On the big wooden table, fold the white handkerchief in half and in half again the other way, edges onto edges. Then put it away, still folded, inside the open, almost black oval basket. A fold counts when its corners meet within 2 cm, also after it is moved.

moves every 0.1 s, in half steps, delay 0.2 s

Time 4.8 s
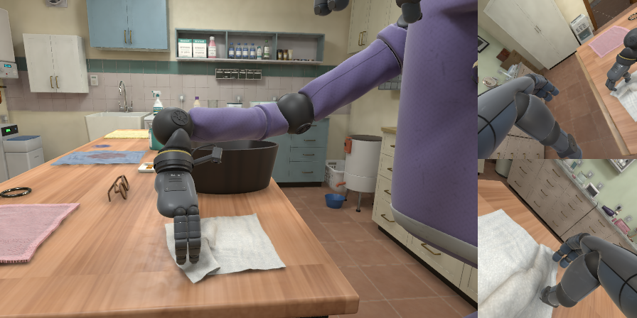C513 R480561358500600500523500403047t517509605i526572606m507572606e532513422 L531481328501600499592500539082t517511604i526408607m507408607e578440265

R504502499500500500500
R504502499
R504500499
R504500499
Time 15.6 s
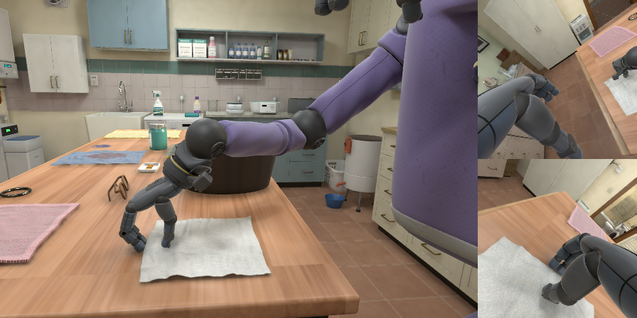C513 R462565367500600499401500487026t516514606i526555607m507555607e540522424 L531481328501600499592500539082t517511604i526408607m507408607e578440265

Ri500494500m500494500
Ri500494500m500494500
Ri500494500m500494500
Rt500505500i500498500m500498500
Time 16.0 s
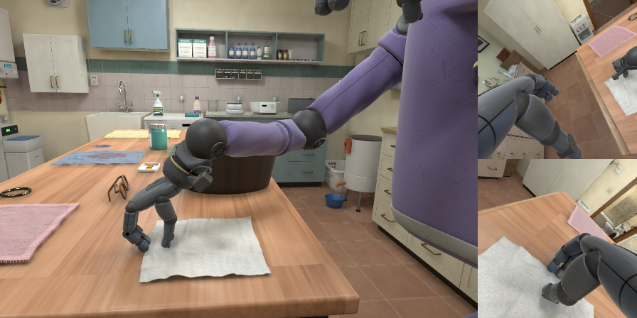C513 R462565367500600499401500487019t516514606i526548607m507548607e540522424 L531481328501600499592500539082t517511604i526408607m507408607e578440265

Rt501517498i500493496m500496498
Rt502528493i500486491m500493495
Rt503533488i500481488m500489494
Rt503524490
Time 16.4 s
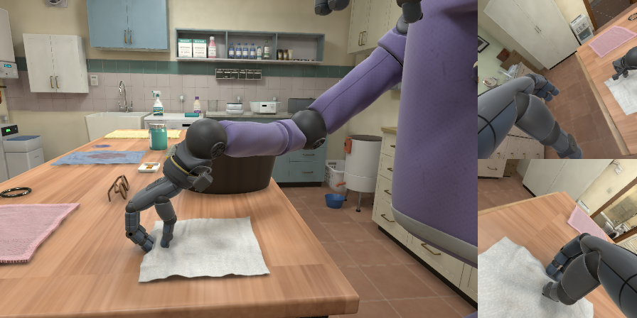C513 R462565367500600499401500487011t516515606i526542607m507542607e540522424 L531481328501600499592500539082t517511604i526408607m507408607e578440265

Rt503524490m500492497
Rt503525490
Rt503526489i500484490
hold
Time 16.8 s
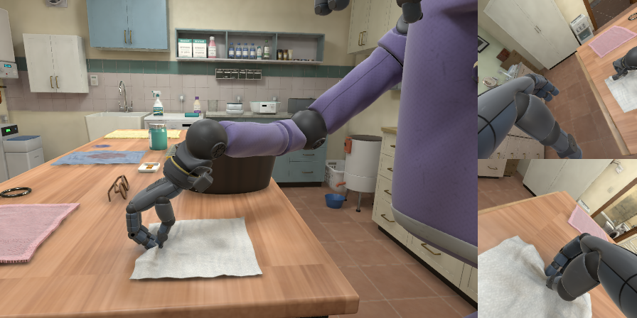C513 R463565367500600499401500487000t517527604i526537605m507537605e540522424 L531481328501600499592500539082t517511604i526408607m507408607e578440265

Rt503527489
R504494501
R506488500501500502500
R513474500501500504500
R521456502500500508500t503527488m500492495
R533442505499498511500
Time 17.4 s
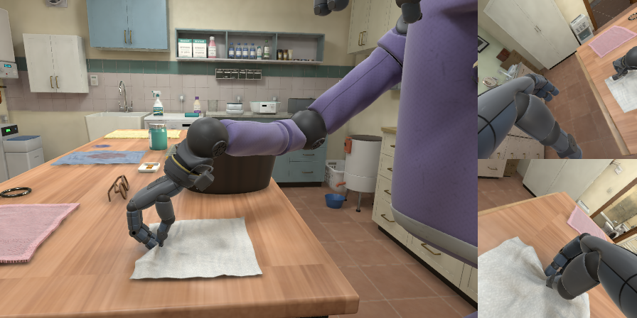C513 R463564367500600500401500487000t517527605i526537605m507537605e540522425 L531481328501600499592500539082t517511604i526408607m507408607e578440265

R548434506500498513500
R565442507498500515500
R580460507498500515500
R582480508500500513500
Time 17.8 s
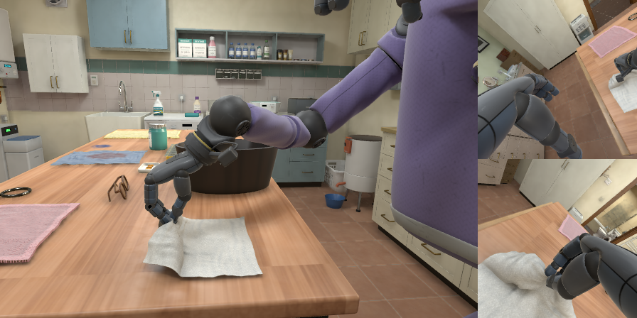C513 R469553368493600499401493486000t517527605i526537605m507537605e543523431 L531481328501600499592500539082t517511604i526408607m507408607e578440265

R573494507499500509500
R556502504499500504500e525506526
R537504503501500502500
R521502502501500502500
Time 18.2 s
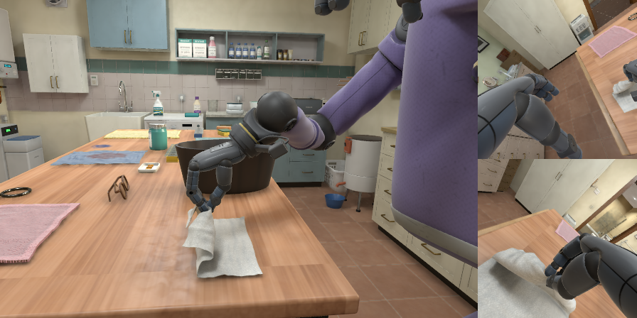C513 R487548370483598498402482487000t517527605i526537605m507537605e551526440 L531481328501600499592500539082t517511604i526408607m507408607e578440265

hold
hold
hold
hold
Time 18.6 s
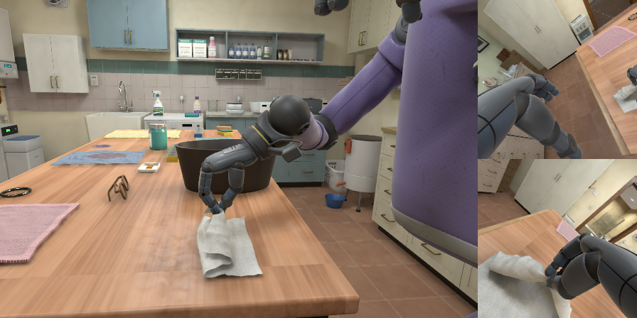C513 R490549371481598498403481487000t517527605i526537605m507537605e554526443 L531481328501600499592500539082t517511604i526408607m507408607e578440265

hold
hold
hold
R506500498499500504500
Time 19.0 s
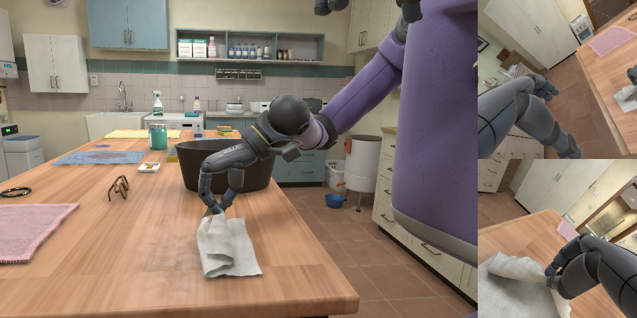C513 R490549371482598498403481487000t517527605i526537605m507537605e554526443 L531481328501600499592500539082t517511604i526408607m507408607e578440265

R510504499499500509500
R517510501497500518500
R523512501497500526500
R527518500497498530500
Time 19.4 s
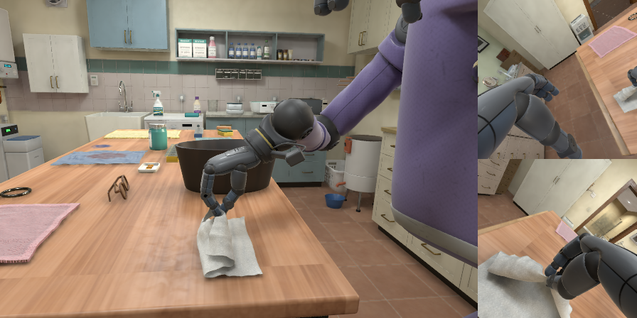C513 R491550371477597497404477487000t517527605i526537605m507537605e555527444 L531481328501600499592500539082t517511604i526408607m507408607e578440265

R527520500495498533500
R527522500495500533500
R525522499495500533500
R519522500496500528500e535512504
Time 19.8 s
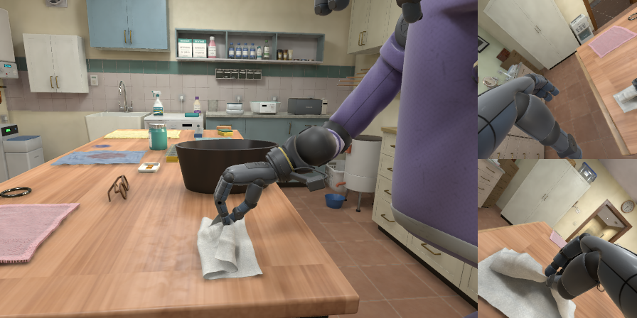C513 R495554371456590494411455488000t517527605i526537605m507537605e564530448 L531481328501600499592500539082t517511604i526408607m507408607e578440265

R515518500499500523500
R510512499499500517500
R508508500499498511500
R504502501500500506500
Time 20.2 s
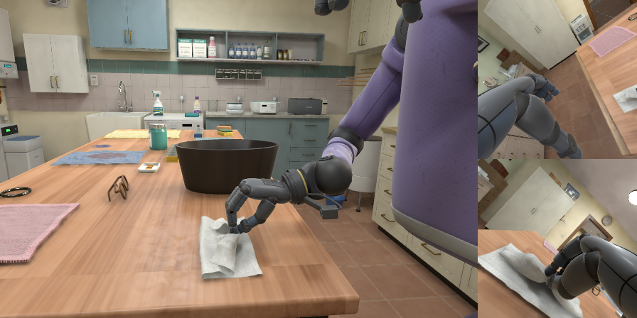C513 R498559371439579492422439489000t517527605i526537605m507537605e572533448 L531481328501600499592500539082t517511604i526408607m507408607e578440265

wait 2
Rt503527489i500485489m500493495
Rt502518494i500495495m500501499
Rt501500500i500515501m500518502
Rt500485501i500526502m500526503
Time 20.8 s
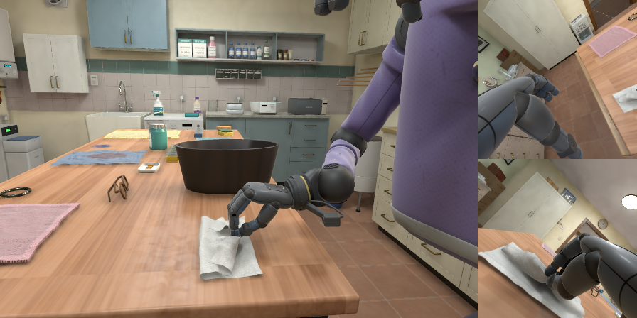C513 R499560371436577492424436490000t517528605i526537605m507537605e574534448 L531481328501600499592500539082t517511604i526408607m507408607e578440265

Rt500481501i500528501m500527501
Rt500485501i500517500m500516500
Rt500494500i500507499m500507499
hold
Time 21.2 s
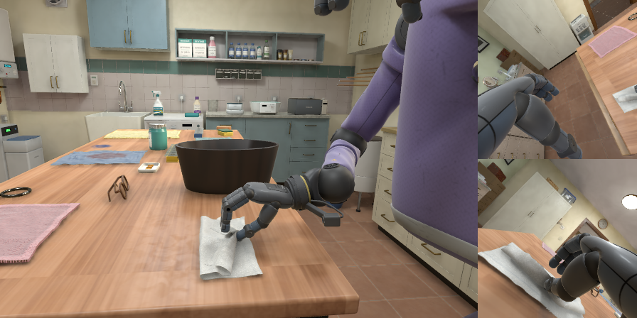C513 R499560371436577492424436490027t517519606i526561607m507561607e574534448 L531481328501600499592500539082t517511604i526408607m507408607e578440265

hold
hold
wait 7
R502498499501500496500
R502498499501500489500
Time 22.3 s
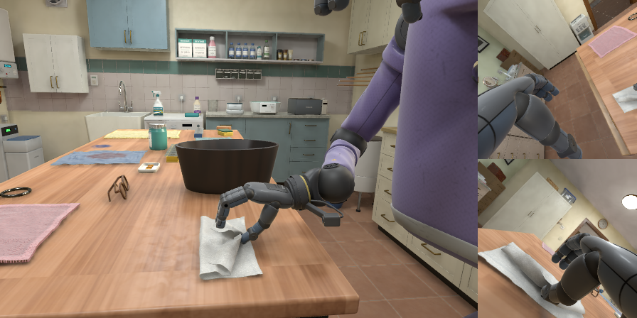C513 R499560371436577492424436490040t517512606i526568606m507568606e574534448 L531481328501600499592500539082t517511604i526408607m507408607e578440265

R500498500501500483500
R500498500502500479500
R500498500503500476500
R502498499503500476500
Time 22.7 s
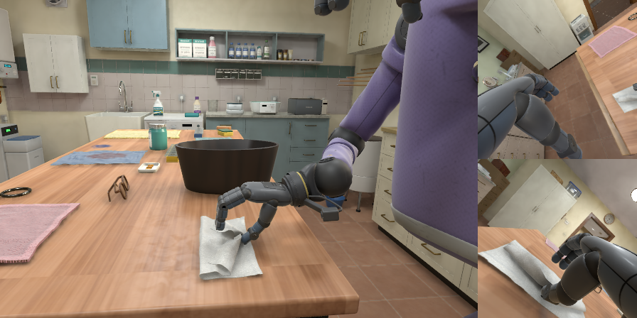C513 R499560371442581492419442489040t517512606i526568606m507568606e573533448 L531481328501600499592500539082t517511604i526408607m507408607e578440265

R501498498502500480500
R504498499502500487500
hold
hold
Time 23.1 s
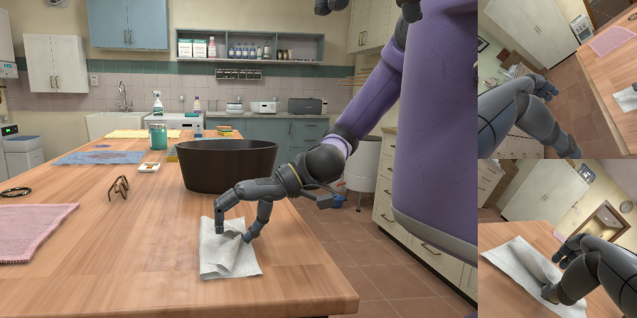C513 R499561371458591494410458488040t517512606i526568606m507568606e569532448 L531481328501600499592500539082t517511604i526408607m507408607e578440265

R502498499500500500500
hold
Rt500502500
R502498499501500496500t500506500i500497500m500498500
R502498499501500489500t500501500i500499500m500499500
R502498499502500480500t500504500i500497500m500498500
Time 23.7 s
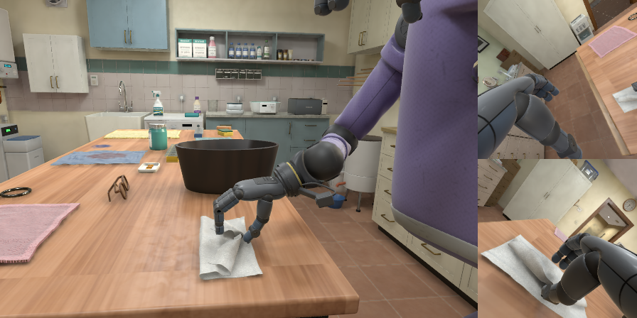C513 R499561371460591494409459487039t517513606i526568606m507568606e568532448 L531481328501600499592500539082t517511604i526408607m507408607e578440265

R502500499504500472500t500499500i500499500m500499500
R502500499505502469500
R506500500505502469500
R519502500503500468500e475492493
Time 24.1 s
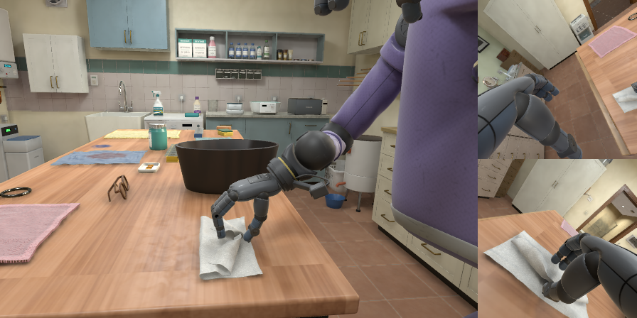C513 R499561371473596496405473487034t517516606i526566607m507566607e565531447 L531481328501600499592500539082t517511604i526408607m507408607e578440265

R530504503503500470500
R537502503504500480500
R539500505501500491500
R541498504
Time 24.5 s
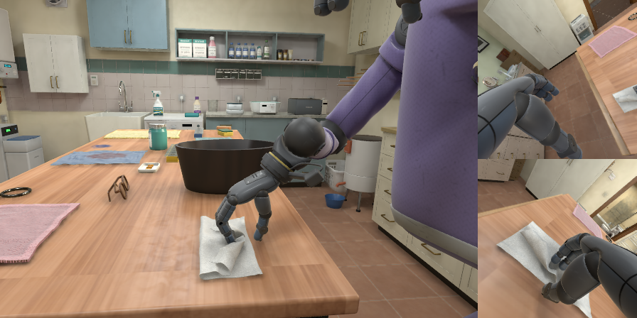C513 R503563372496600499401496486036t517515606i526566607m507566607e560530445 L531481328501600499592500539082t517511604i526408607m507408607e578440265

R539494505500498500500
R533474505500490500500
R518454511500480500500
R490450528502472499500
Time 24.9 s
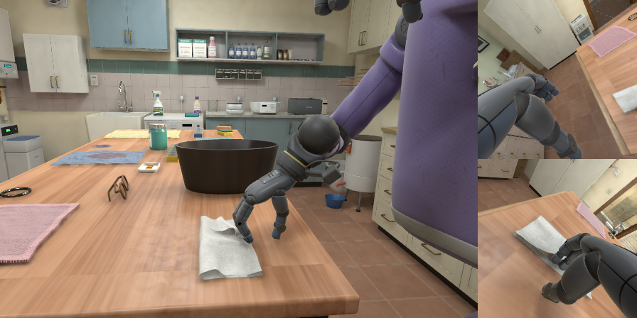C513 R512563373500600500401500486036t517515606i526566607m507566607e563530447 L531481328501600499592500539082t517511604i526408607m507408607e578440265

R462458547502466499500
R445470559500464500500
R439480560498464501500
R436484559500464500500
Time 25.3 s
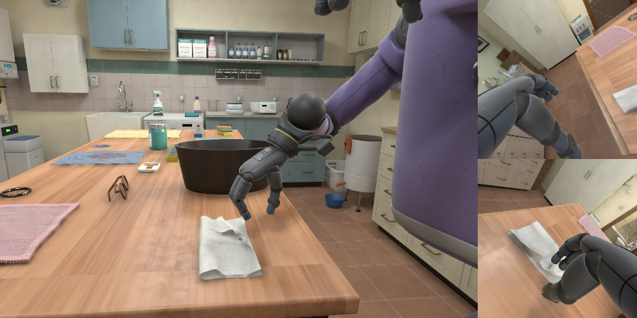C513 R510554379500600501406500467036t517515606i526566607m507566607e560521457 L531481328501600499592500539082t517511604i526408607m507408607e578440265

R438484557500464500500
R448486549500470500500
R460488539500476500500
R473490527500484500500
